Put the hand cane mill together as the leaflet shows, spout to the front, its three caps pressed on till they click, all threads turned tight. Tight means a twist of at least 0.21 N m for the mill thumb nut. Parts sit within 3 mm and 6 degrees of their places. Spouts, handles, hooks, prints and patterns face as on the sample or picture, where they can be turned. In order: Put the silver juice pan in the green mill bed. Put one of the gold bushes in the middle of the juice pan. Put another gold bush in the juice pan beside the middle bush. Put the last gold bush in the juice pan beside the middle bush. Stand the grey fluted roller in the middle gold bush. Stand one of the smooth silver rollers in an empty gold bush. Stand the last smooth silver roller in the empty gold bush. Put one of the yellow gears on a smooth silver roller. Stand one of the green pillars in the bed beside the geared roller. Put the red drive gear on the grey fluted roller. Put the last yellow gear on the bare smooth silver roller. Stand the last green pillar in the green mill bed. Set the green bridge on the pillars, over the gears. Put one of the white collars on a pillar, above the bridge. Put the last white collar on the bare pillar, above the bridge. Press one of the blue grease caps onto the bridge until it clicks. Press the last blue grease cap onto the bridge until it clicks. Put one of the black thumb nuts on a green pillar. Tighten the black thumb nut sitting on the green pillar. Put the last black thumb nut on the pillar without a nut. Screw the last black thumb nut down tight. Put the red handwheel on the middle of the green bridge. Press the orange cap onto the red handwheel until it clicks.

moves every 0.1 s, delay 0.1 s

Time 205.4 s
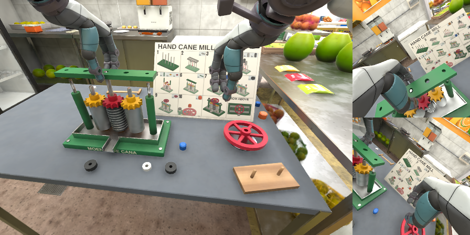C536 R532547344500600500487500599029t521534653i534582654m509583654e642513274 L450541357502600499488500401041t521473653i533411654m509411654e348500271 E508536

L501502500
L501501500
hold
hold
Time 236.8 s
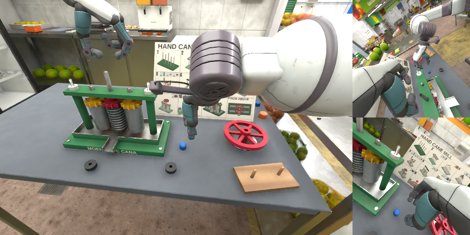C536 R510582342500600500506500600038t521529653i534587654m509588654e623525296 L449533363499600500401499488017t525468634i525416636m509446593e354503281 E508536

R487519499500503500500e485508512 L449501513500481500500
R494511499 L449503513500481500500
L449503513501482500500
R500500500 L450506512501482500500
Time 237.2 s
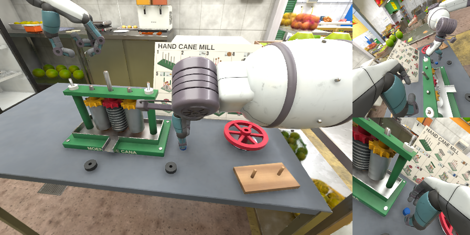C536 R506588341500600500508500600038t521529653i534587654m509588654e619527299 L427534369499600500408499461017t525468634i525416636m509446593e345508270 E507536

L450507512500482501500
L450510513500481501500e487516483
L450511513501481500500
L450513512501482500500
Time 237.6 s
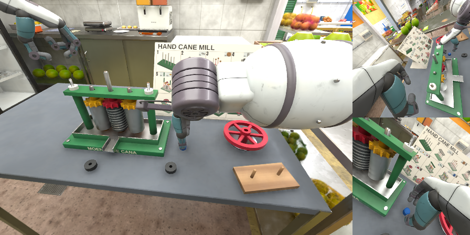C536 R506588342500600500508500600038t521529653i534587654m509588654e619527299 L405538374500600499422499437017t525468634i525416636m509446593e339515262 E508536

L450513512500482500500
L451513513500482501500
L451512513501482501500
L453512512501482501500
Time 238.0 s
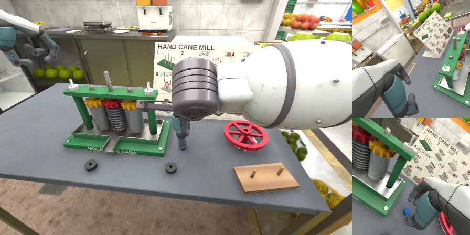C536 R506588342500600500508500600038t521529653i534587654m509588654e619527299 L383544380500600499442499418017t525468634i525416636m509446593e336519257 E507536

L456512511501483500500
L465510509501487500500
L476506506500491501500
L488502503500495501500
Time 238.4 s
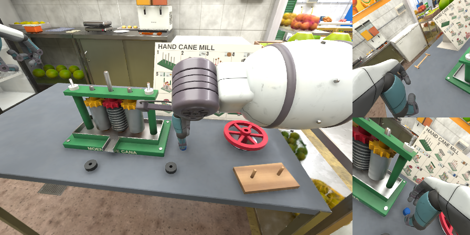C536 R506588342500600500508500600038t521529653i534587654m509588654e619527299 L368548383501600499460500408017t525468634i525416636m509446593e335522254 E507536

hold
hold
hold
R501504500t500501500
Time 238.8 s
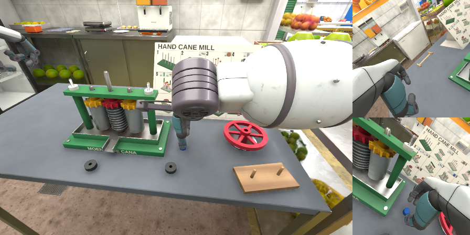C536 R506588342500600500508500600038t521529653i534587654m509588654e619527299 L367548384500600500461500408017t525468634i525416636m509446593e334522254 E508536

R501509500500501500500t500503500i500497500m500497500
R501513500i500499500m500499500
R500515500t501511498i499495499m500496499
R500513500t500501500i500498500m500499500
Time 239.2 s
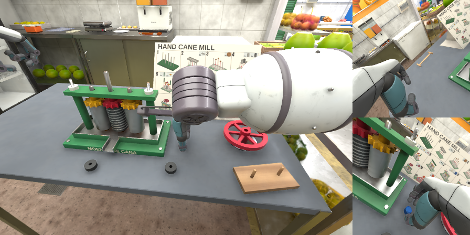C536 R507593342500600500509500600032t521533653i534585654m509586654e619530299 L367548384500600500461500408017t525468634i525416636m509446593e334522254 E507536

R500509500t500503500i500498500m500498500
R500505500t501511498i499494499m500494499
Rt500498501i500500501m500499501
Ri500501501
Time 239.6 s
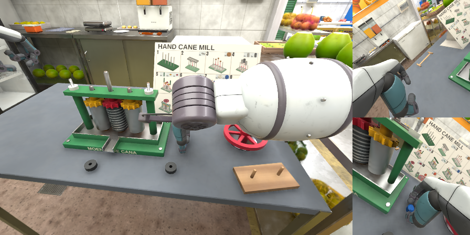C536 R507595342500600500509500600020t522541652i533580654m509581653e619532299 L367548384500600500461500408017t525468634i525416636m509446593e334522254 E507536

hold
Rt499500500i500498500m500499500
Rt500505500i500494500m500495500
hold
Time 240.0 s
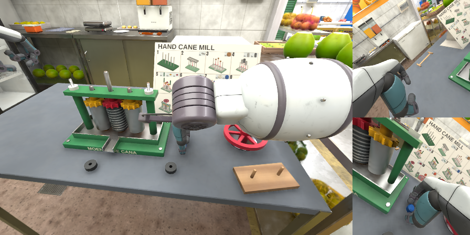C536 R507595342500600500509500600025t521536653i533581655m509582655e619532299 L367548384500600500461500408017t525468634i525416636m509446593e334522254 E507536

Rt500505500i500494500m500495500
Rt500504500i500494500m500495500
Rt500501500i500494500m500495500
Rt501506499i500496499m500497499
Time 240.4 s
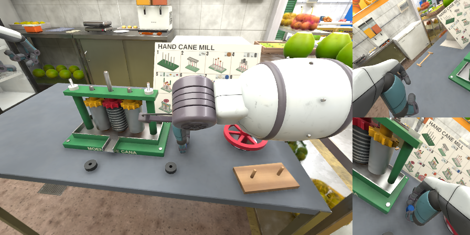C536 R507595342500600500509500600017t521538654i534575655m509576655e619532299 L367548384500600500461500408017t525468634i525416636m509446593e334522254 E507536

Rt502521493i498491496m499492496
Rt504535486i497485494m499486493
Rt504538484i497482493m499484492
Ri497481492m499483491
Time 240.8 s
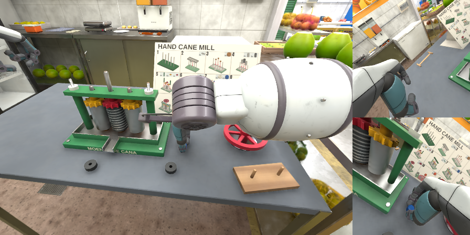C536 R507595342500600500509500600012t522542653i534574655m509576654e619532299 L367548384500600500461500408017t525468634i525416636m509446593e334522254 E507536

Ri497480492
Rm499483492
Ri496481493
hold
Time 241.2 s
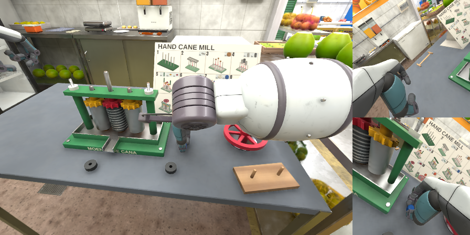C536 R507595342500600500509500600011t522543653i535573654m508575654e619532299 L367548384500600500461500408017t525468634i525416636m509446593e334522254 E507536

R500499500
R500492500e502494499
R499483500e501488499
R496470501e497480500 L499500500
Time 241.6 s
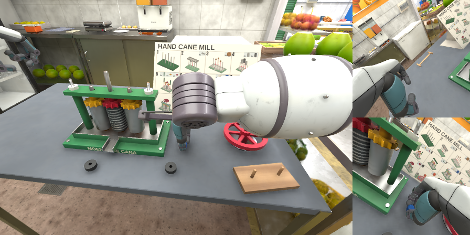C536 R506591342500600500509500600011t522543653i535574655m508575654e619529299 L367548383500600500461500408017t525468634i525416636m509446593e334522254 E507536

R493459503e494476501
R490452504e491474502
R488450504e489471502
R488449504500501500500e487471502 Le500503502
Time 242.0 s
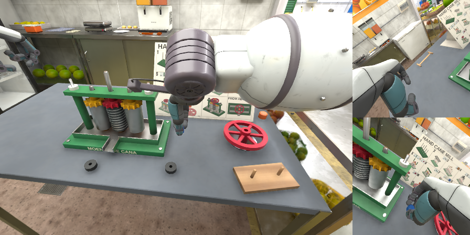C536 R503572343500600500509500600011t522543653i535574655m508575654e615518300 L366548384500600500461500408017t525468634i525416636m509446593e334522254 E508536

R488448504e486472501 Le500504502
R487450504e485472501 L500501500
R487448505e485471500
R487449505e484473500
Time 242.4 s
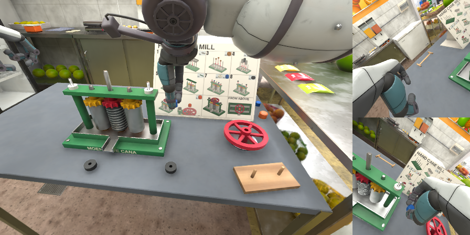C536 R497549345500600500510500600011t522543653i535574655m508575654e609506300 L367548384500600500461500408017t525468634i525416636m509446593e334522254 E507536

R485452506500501500500t503534485i496480492e482475501
R475463509e471480507
R463475514e461484512
R455495516e456490515
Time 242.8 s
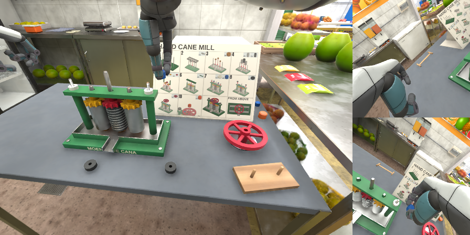C536 R486532349500600499511501599011t522543652i535573655m508575654e596496303 L367548384500600500461500408017t525468634i525416636m509446593e334523254 E508536

R453509517501501500500
R458519515
R465524513
R478522509
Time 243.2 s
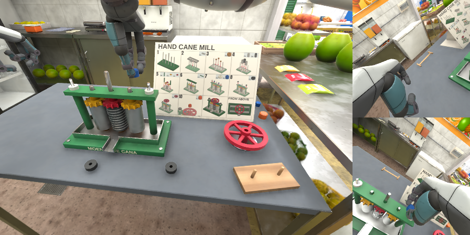C536 R468539355500600500512500599011t522543652i535573655m508575654e579498310 L367548384500600500461500408017t525468634i525416636m509446593e335523254 E507536

R490518504
R498510501e499502501
Ri495480491
hold
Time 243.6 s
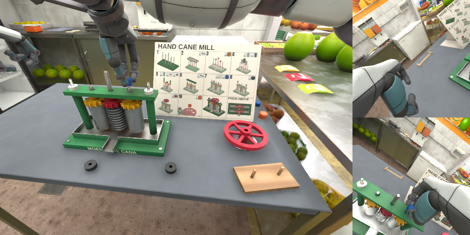C536 R465544357500600500512500599011t522543652i535573655m508575654e576500311 L367548384500600500461500408017t525468634i525416636m509446593e334523254 E508536

hold
hold
hold
hold
R500500499
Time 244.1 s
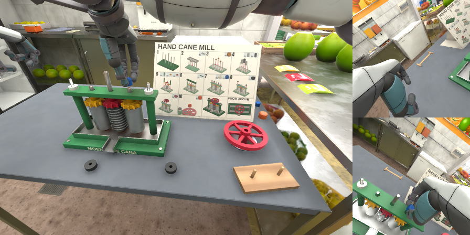C536 R465544357500600500512500599011t522543652i535573654m508575654e577500311 L367548384500600500461500408017t525468634i525416636m509446593e334523254 E507536

R500502499501500501500
R500503499502500502500
R501504499502500502500
R501504498502500501500
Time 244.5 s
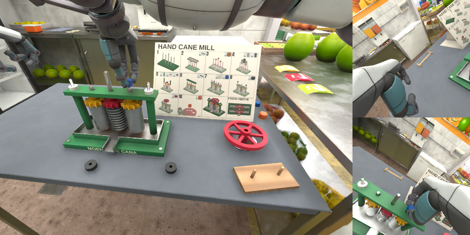C536 R465545356498600502512498599011t522543652i535573654m508575654e578501311 L367548384500600500461500408017t525468634i525416636m509446593e334523254 E507536

R500505498
R499505500
R500505500
R500504500
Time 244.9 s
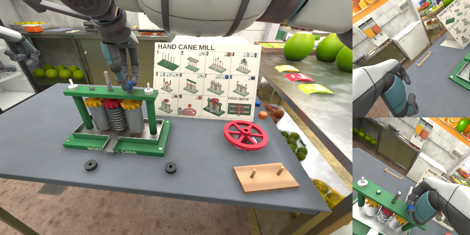C536 R465547356498600504512497599011t522543652i535573654m508575654e578502311 L367548384500600500461500408017t525468634i525416636m509446593e334523254 E507536

hold
hold
hold
R500503500
R500507500
